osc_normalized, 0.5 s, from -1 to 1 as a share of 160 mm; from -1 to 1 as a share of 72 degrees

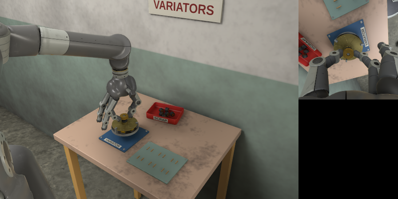R 542 391 101, 0 0 -100, -99 15 0, 27, tips 0 -26 175, 30 95 176, 0 24 177, -30 95 177. Camera 127 -366 665, 50 70 -50, 80 -59 -3

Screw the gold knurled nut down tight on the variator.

[-0.001, 0.002, 0.003, -0.001, 0.001, -0.147, 0.53, 0.000, -0.080, 0.018, 0.000, 0.000, 0.000, 0.000, 0.102, 0.030, 0.000, 0.000, 0.000]
